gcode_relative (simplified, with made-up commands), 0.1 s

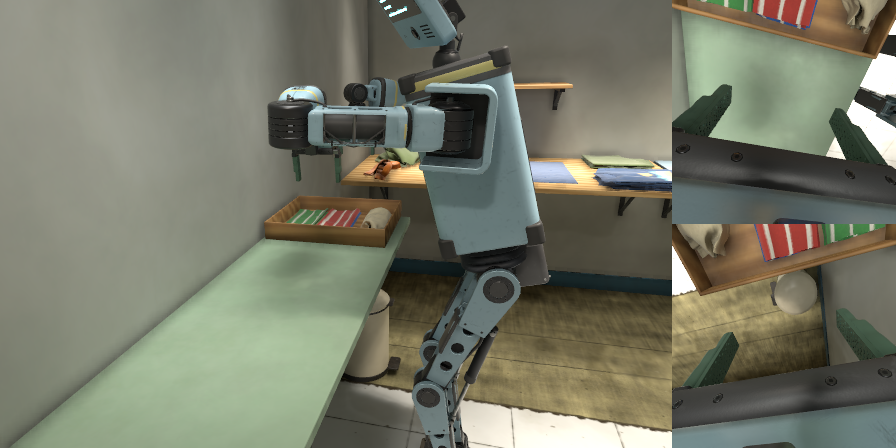R 394 -405 230, 0 0 -100, 100 -1 0, 110. L 403 25 232, -1 -8 -100, -100 1 1, 110. Base. Camera -32 1307 548, 27 -91 -32, -96 -28 -3

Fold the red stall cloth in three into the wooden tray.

T1 G91 G1 X-1.0 Y-0.6 Z0.7
T2 G91 G1 X-0.1 Y1.5 Z0.7
